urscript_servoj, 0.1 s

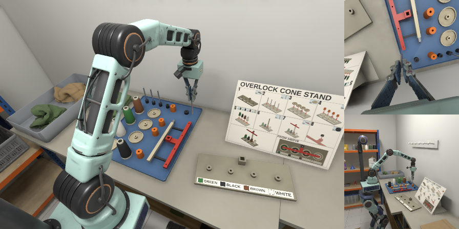R joints 14 37 0 77 0 65 -5, 592 -141 199, 0 0 -100, 16 99 0, 6. Torso joints 352. Base. Camera -94 -318 757, 67 29 -68, 29 -95 -11
servoj([0.2517, 0.6510, 0.0044, 1.3462, 0.0026, 1.1410, -0.0895])
rq_move(243)
set_torso([0.352])
set_base([0.000, 0.000, 0.0000])

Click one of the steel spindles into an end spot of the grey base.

servoj([0.3297, 0.6220, -0.0137, 1.3974, 0.0103, 1.1275, -0.1505])
rq_move(255)
